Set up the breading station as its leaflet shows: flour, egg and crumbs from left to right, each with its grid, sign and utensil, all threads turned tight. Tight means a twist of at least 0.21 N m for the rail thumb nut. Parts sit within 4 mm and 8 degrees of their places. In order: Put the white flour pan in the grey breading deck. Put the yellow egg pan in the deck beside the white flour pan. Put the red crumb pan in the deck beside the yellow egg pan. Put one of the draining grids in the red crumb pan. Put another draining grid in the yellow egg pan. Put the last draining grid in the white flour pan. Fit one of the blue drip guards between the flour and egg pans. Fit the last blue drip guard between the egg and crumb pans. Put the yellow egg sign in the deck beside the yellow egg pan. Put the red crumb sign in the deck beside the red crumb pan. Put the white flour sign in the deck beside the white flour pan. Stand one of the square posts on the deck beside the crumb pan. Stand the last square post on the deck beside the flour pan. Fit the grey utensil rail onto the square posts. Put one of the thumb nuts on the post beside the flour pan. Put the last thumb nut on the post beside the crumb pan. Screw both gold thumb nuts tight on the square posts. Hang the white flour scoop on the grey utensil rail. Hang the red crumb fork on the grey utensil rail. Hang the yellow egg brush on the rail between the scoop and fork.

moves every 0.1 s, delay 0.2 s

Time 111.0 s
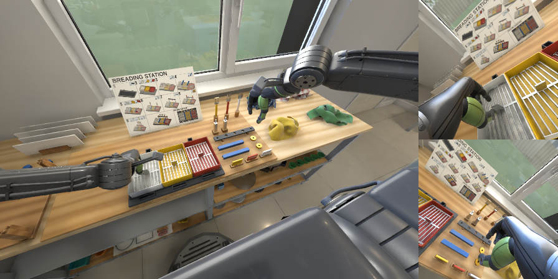C549 R541580352501600500467501595023t515520625i515571626m506544574r490540566l479539560e616526290 L434620324497599510541510409009t515470624i516436625m507457569r490460563l478460557e382548266

R489553496i499503501m500500501r500500501l500500501 L469459491503523499500m500500502l500500501
R492554496500500500500t500507499i500496499m500500499r500501500l501500500 L459469489503524499500m500500502r500500501
R495549497t499500500i499502500m499500500r500500501l500501500 L456479490503523500500m500500502
R498538499 L459489491503520500500m500500502l501501501
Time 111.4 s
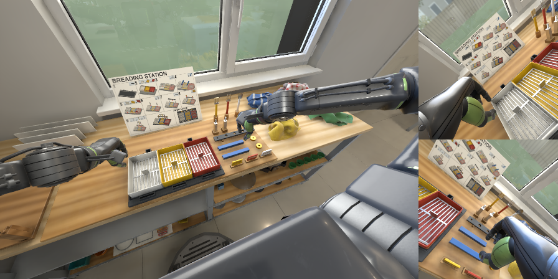C549 R535604352501600500467500595016t515524624i516567625m506543574r490540566l479539560e610525300 L424601322501599515509514401009t515470625i516436625m507457571r490460565l478460559e372538243

R499529500t500496501i499506501m500500501 L464495491503517499500
R500524499 L466497492502516499500m499499501
R501519498l500499500 L467498492502516500500
R501516499 L467499492503516500500
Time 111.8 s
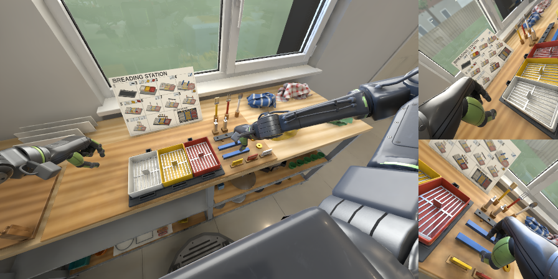C549 R534620352501600500467501595016t515525624i515569625m506543574r490540567l478540560e605531309 L407597319507598518481519404009t515470625i516436625m507457573r490460566l479461560e368541220

R500513499e494503507 L466500491503516500500m500500501
R500506499 L465500491503517500500
L467500492503517500500
L473502494503514500500
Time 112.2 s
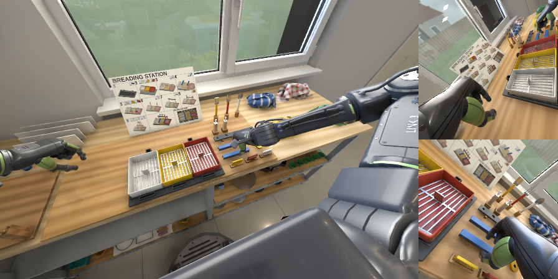C549 R534627352501600500467500594017t515524624i515569625m506543574r490540567l478539560e603534312 L392597316511597520460522411009t515470625i516436625m506457574r490460566l479461560e367545212

L483502496502510500500
L493501498
L499499499
hold
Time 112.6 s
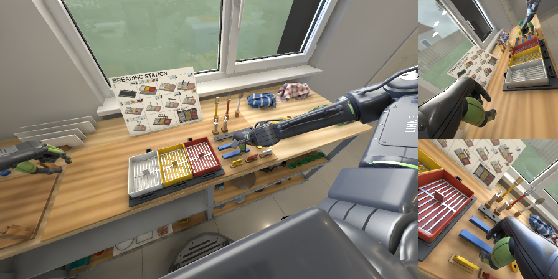C549 R534627352501600500467500595017t515524624i515569625m506543574r490540567l478539560e603534312 L381599314515597520445525420009t515470625i516436625m506457574r490460566l479461560e367547213

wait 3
R501499499 L502499499
hold
hold
L501498500
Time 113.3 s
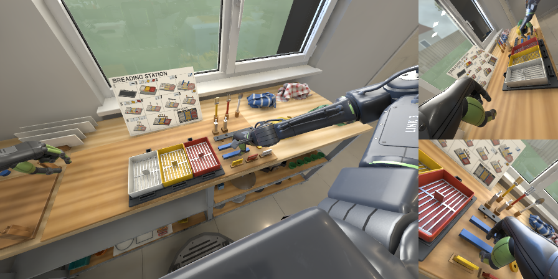C549 R534627351501600500467500595017t515524624i515569625m506543574r490540567l478539560e603534312 L381599314515597520445525420009t515470625i516436625m506457574r490460566l479461560e367547213

hold
hold
L501499499
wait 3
R500500501501500500500
R500502503e494497504
R500504503e491496506
R500506502501500500500e492498506
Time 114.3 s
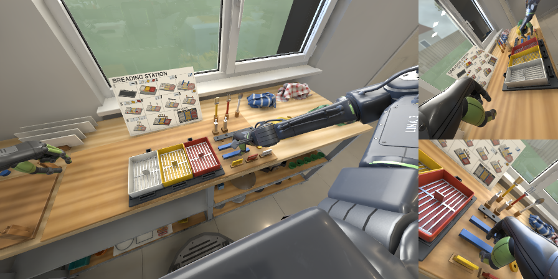C549 R534627352501600501467500595017t515524624i515569625m506543574r490540567l478539560e603534312 L381599314515597520445525420009t515470625i516436625m506457574r490460566l479461560e367547213

R500509500e492501507
R501510499e494502506
R501508499e495501505
R501506499e493500505
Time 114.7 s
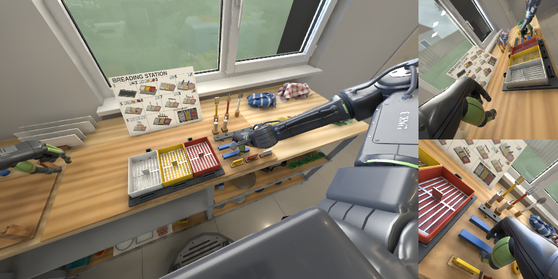C549 R534630353501600502467499595017t515524624i515569625m506543574r490540567l478539560e600533315 L381598314515597520445525420009t515470625i516436625m506457574r490460566l479461560e367547213

R501503500e496500503
R501501500e499501501
R501500499e498500501
Re500500500
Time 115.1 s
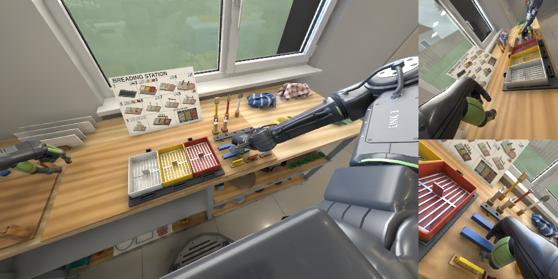C549 R534633353501600502467498595017t515524624i515569625m506543574r490540567l478539560e597534317 L382599314515597520445525420009t515470625i516436625m506457574r490460566l479461560e367547213

hold
hold
Rt500505500i500496500
hold
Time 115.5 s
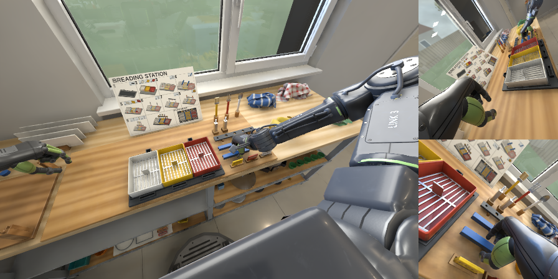C549 R534633353501600502467498594017t515524624i515569625m506543574r490540567l478539560e598534317 L382599314515597520445525420009t515470625i516436625m506457574r490460566l479461560e367547213

Rt500505500i500496500
Rt500504500i500496500
Rt500504500i500496500
Rt499504500i500496500
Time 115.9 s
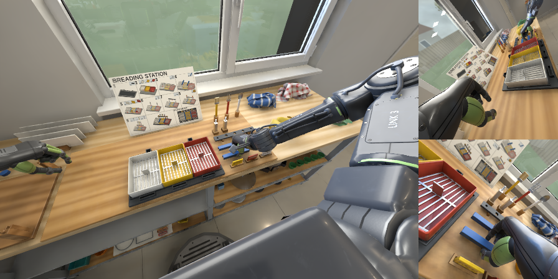C549 R534633353501600502467498594010t515530624i515565625m506543574r490540567l478539560e598534317 L381598314515597520445525420009t515470625i516436625m506457574r490460566l479461560e367547213

Rt500505500i501495500
Rt500504499i500496499r500500499
Rt501510496i501490496m500500497r500500497l501501498
Rt502516494i503484494
R500498500t502516494m500500497r500500497l501501497
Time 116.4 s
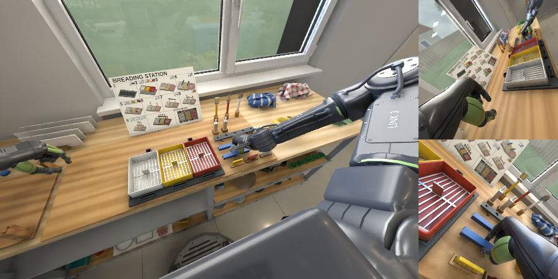C549 R534633353501600502467498594005t515533625i515562626m506543574r490540566l478539560e598534317 L381598314515597520445525420009t515470625i516436625m506457574r490460566l479461560e367547213

R500488500500497500500t502516495m500500497r500500497
R499476499500493500500i502484495m500500497r500500497l500500498
R493464497500487500500m500500497r500500497l500500498
R484457495500482500500m500500497r500500497l500500498
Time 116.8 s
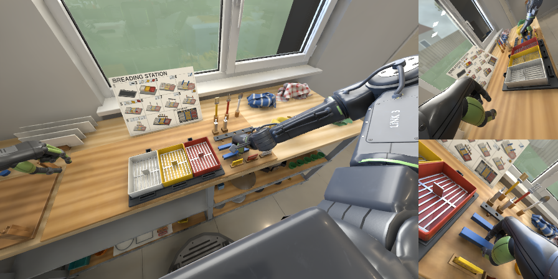C549 R534632353501600502466498594004t515534624i517561625m506544570r490540563l479540556e598532316 L381599314515597520445525420009t515470625i516436625m506457574r490460566l479461560e367547213

R472457492500478500500
R461462488499476499500m500500497r500501497l500501498
R452472486499475499500e460467504
R449481486500476500500e465484509
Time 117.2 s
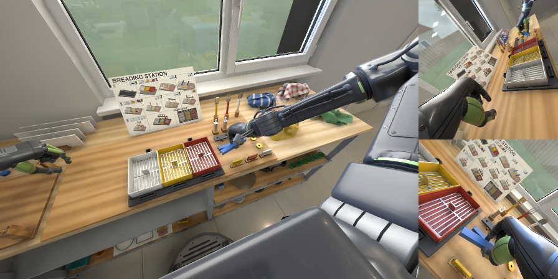C549 R527615351501600502443498582004t515534624i516561625m506544567r490540559l479540554e594516311 L381598314515597520445525420009t515470625i516436625m506457574r490460566l479461560e367547213

R452488486500478501500m500501498r500501499l500501498e467492511
R456492487500479501500e469497512
R457495488500480501500e477508515
R453497487500479501500r499501499e485524522
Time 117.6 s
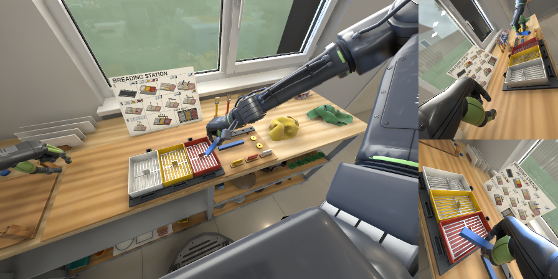C549 R505606345502600502417500556004t515534624i516561625m507544564r490541557l478541552e578506315 L382599314515597520445525420009t515470625i516436625m506457574r490460566l479461560e368547213

R451500486500478501500e488537526
R452501487500478501500e488548528
R461501489500482500500e490549524
R481500494500491501500e495529512
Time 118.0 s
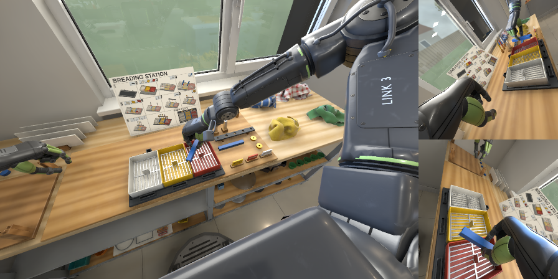C549 R484605340501600502404501527005t515534624i516561625m507545563r490542556l478542551e569514323 L382599314515597520445525420009t515470625i516436625m506457574r490460566l479461560e368547213

Re500509503
hold
R502499499
R501500499500500500500
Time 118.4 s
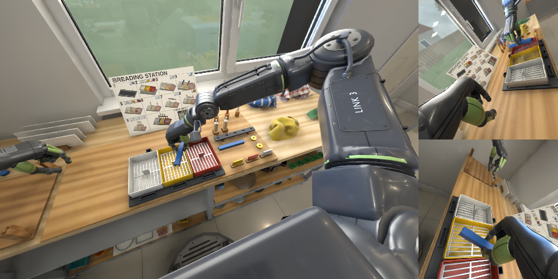C549 R473606337501600501401501511005t515534624i516561625m507545563r490542556l478542551e567527329 L382599314515597520445525420009t515470625i516436625m506457574r490460566l479461560e368547212

R501499500
hold
hold
Rt503516495r500501500
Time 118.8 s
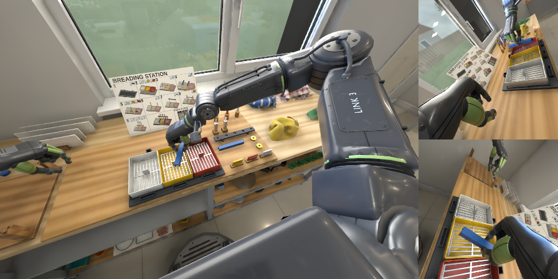C549 R473606337501600501401501511005t515534624i516561625m507545563r490542556l478542551e567527330 L382599314515597520445525420009t515470625i516436625m506457574r490460566l479461560e368547213

R502499499
R510495500500502500500
R522490502500505500500
R534485503500508500500
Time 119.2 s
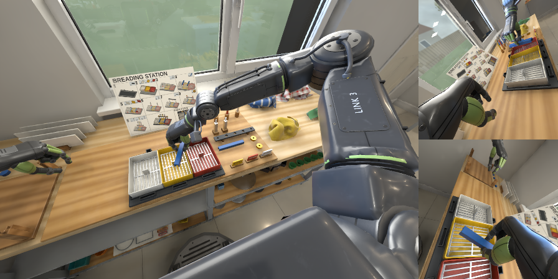C549 R474606337501600501401501511005t516534624i516561625m507545563r490543556l478542551e567527329 L382599314515597520445525420009t515470625i516436625m506457574r490460566l479461560e368547213

R542481503500510500500
R546479504500512500500
R548479505500512500500e544491472
R548479505500512500500
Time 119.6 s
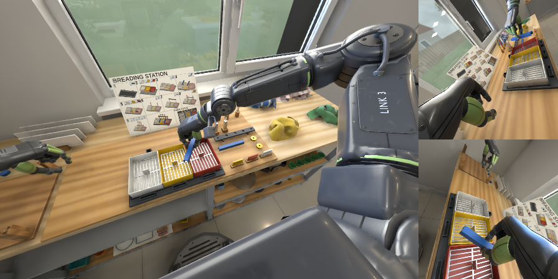C549 R487600338501600502402500522004t516534624i516561625m507545563r490543556l478542551e580523324 L382599314515597520445525420009t515470625i516436625m506457574r490460566l479461560e368547213

R547479504499512499500
R544480504499511499500
R539483504500510499500
R531486503500508499500
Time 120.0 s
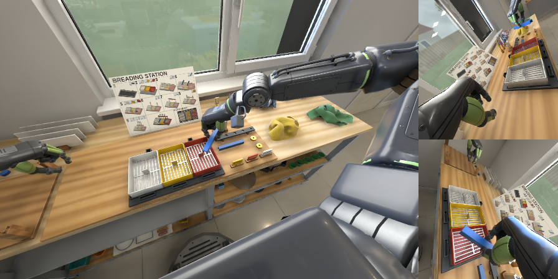C549 R507591340500600501408500540004t516534624i516561626m507545563r490543556l478542551e600522310 L381598314515597520445525420009t515470625i516436625m506457574r490460566l479461560e367547213

R524489503500506499500
R514493502
R505497500
hold
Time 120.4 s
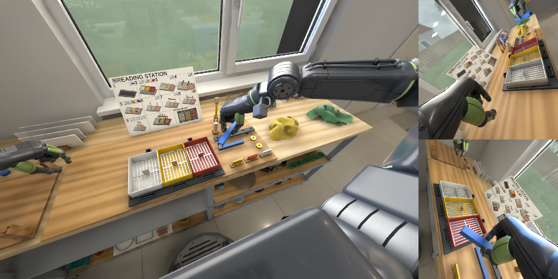C549 R521585341501600501414500551004t516534624i516561626m507545563r490543556l478542551e611529300 L381598314515597520445525420009t515470625i516436625m506457574r490460566l479461560e367547213

hold
R512500500
R525501501
R535502501
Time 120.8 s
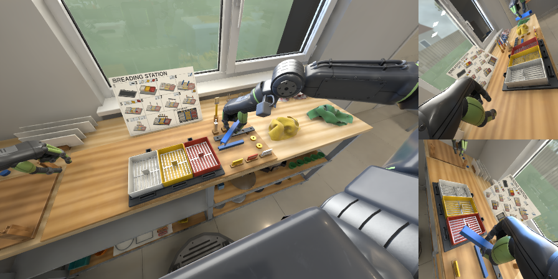C549 R522584342501600501414501551004t516534624i516561626m507545563r490543556l478542551e612529300 L381599314515597520445525420009t515470625i516436625m506457574r490460566l479461560e367547213

R539503502
R538503502
R533503501
R527502501
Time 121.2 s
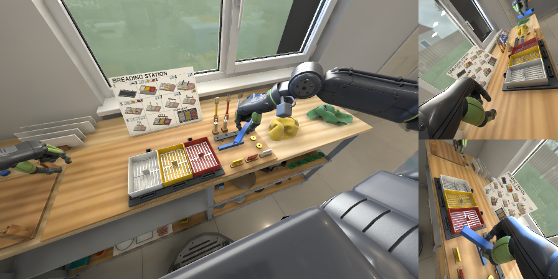C549 R535586342501600501414500551004t516534624i516561626m507545563r490543556l478542551e620543291 L381598314515597520445525420009t515470625i516436625m506457574r490460566l479461560e367547213

R521501501
R512500500
hold
hold
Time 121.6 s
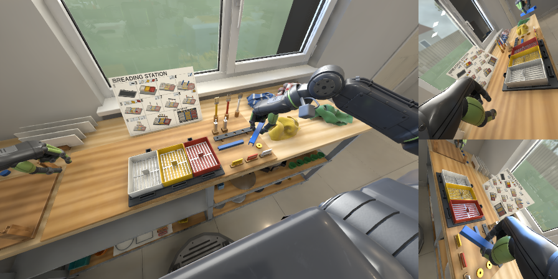C549 R547587343501600501414500551004t517534624i516561626m507545563r490543556l478542551e624557284 L381598314515597520445525420009t515470625i516436625m506457574r490460566l479461560e367547213

hold
hold
hold
hold
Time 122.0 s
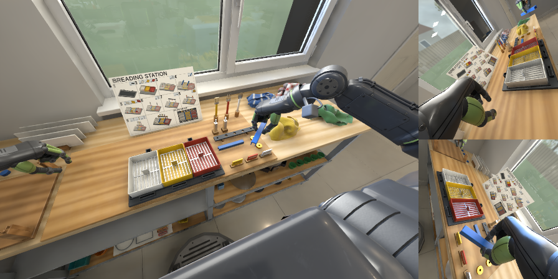C549 R548587343501600501414501551004t517534624i516561626m507545563r490543556l478542551e624558284 L381598314515597520445525420009t515470625i516436625m506457574r490460566l479461560e367547213

hold
Re499507501
Re498510502
Re497513503
Re496515504
Re495518505
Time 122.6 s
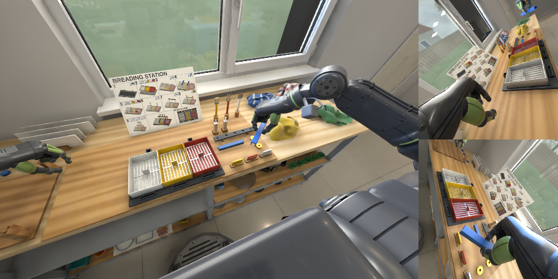C549 R548587343501600501414501551004t517534624i516561626m507545563r490543556l478542551e623560284 L381599314515597520445525420009t515470625i516436625m506457574r490460566l479461560e367547213

Re493521506
Re491525507
R500499500e489527508
Re485530510
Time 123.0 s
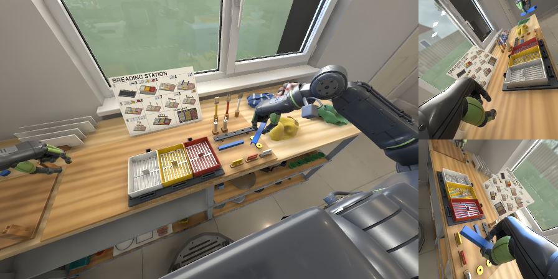C549 R548587343501600501414501551004t517534624i516561626m507545563r490543556l478542551e621568286 L381598314515597520445525420009t515470625i516436625m506457574r490460566l479461560e367547213

Re483529510
R500499499
Re496505503
hold
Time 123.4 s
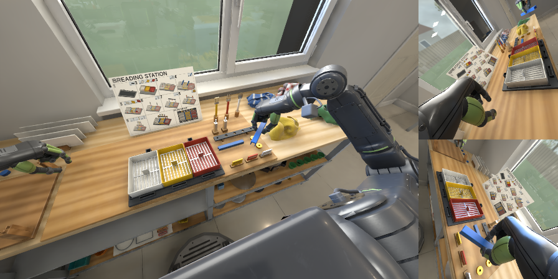C549 R548587343501600501414501552004t517534624i516561626m507545563r490543556l478542551e615581290 L381598314515597520445525420009t515470625i516436625m506457574r490460566l479461560e367547213

hold
hold
R492496498500498500500t501515495i502483493
R482494497500496500500
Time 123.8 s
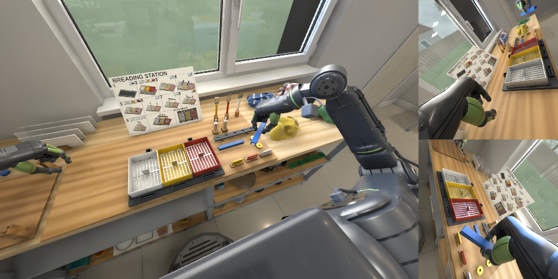C549 R548587343501600501414501552004t517534624i516561626m507545563r490543556l478542551e614582291 L381598314515597520445525420009t515470625i516436625m506457574r490460566l479461560e367547213

R470495496500494500500
R460497494500491501500
R451498492500489501500e467511535
R445499492500488501500e454516540
